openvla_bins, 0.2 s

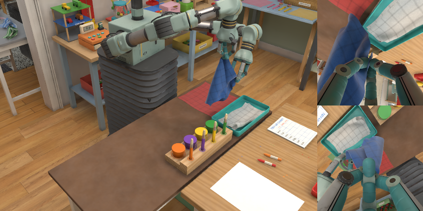R 303 -220 1417, 1 81 59, -91 -23 33, 15, tips 0 4 140, -16 0 132, 23 -15 127. L 387 -131 1538, -29 95 11, 86 21 46, 0, tips 0 7 148, 8 -5 149, -6 -1 148. Base. Camera 1009, -1 -81 -59

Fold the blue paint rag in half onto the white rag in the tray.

128 129 129 128 119 121 30 128 128 128 128 128 128 128 128 128 137 112 130 135 132 125 24 128 128 128 128 128 128 128 128 128 128 128 128
